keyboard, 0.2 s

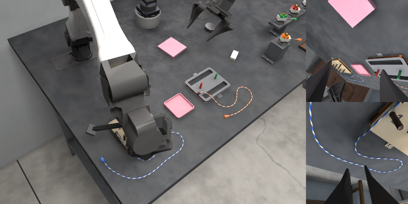R 21 603 295, 46 89 -3, 4 2 100, 24. L 187 541 699, -48 75 -45, 88 40 -26, 75. Camera 651, 5 80 60, 100 -7 0

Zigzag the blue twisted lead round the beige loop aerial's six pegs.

R> d3 f14 s2
